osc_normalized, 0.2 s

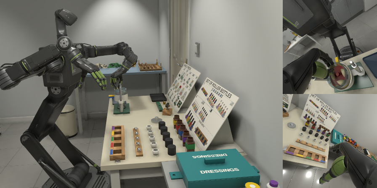R 365 -426 312, -1 0 -100, 100 0 -1, 96, tips 15 -12 123, 21 106 124, 4 106 125, -13 107 122, -28 104 102. L 320 117 169, -1 -1 -100, 90 44 -2, 7, tips 14 -36 124, 23 -58 125, 6 -58 125, -10 -42 56, -22 -42 51. Base. Camera 806 -1506 597, -18 94 -28, 98 18 -3

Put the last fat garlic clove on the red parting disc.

[-0.002, 0.001, 0.001, 0.000, 0.000, 0.000, -1.00, 0.000, 0.000, 0.000, 0.000, 0.000, 0.000, 0.000, 0.000, 0.000, 0.000, 0.000, 0.000, 0.000, 0.000, 0.000, -0.004, -0.002, -0.006, 0.000, 0.000, 0.000, 0.76, 0.003, 0.040, 0.006, 0.001, -0.032, 0.005, 0.003, -0.027, 0.007, 0.000, 0.000, 0.000, 0.000, 0.000, 0.000, 0.000, 0.000, 0.000]
